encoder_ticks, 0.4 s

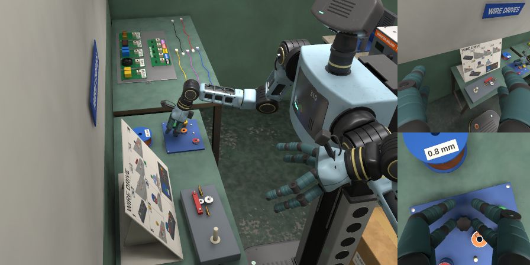R joints -1 23 16 94 22 -77 91, 469 -446 42, 36 -8 -93, -23 -97 0, 22, tips 19 -19 130, 19 19 130, -19 20 130, -19 -20 130. L joints -23 57 84 138 -67 90 -83, 328 331 511, 74 -44 -51, -45 -89 10, 112, tips 19 66 131, 19 -66 131, -19 -66 131, -19 66 131. Torso joints 785. Base. Camera 596 837 1056, -15 -77 -62, -98 18 1
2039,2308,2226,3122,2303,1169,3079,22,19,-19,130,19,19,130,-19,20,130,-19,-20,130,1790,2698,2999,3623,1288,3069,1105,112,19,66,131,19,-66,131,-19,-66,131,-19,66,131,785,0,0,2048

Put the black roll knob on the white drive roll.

2038,2308,2226,3122,2303,1169,3079,0,19,18,107,19,-31,90,-19,-31,88,-19,31,88,1790,2698,2999,3623,1288,3069,1105,112,19,66,131,19,-66,131,-19,-66,131,-19,66,131,785,0,0,2048
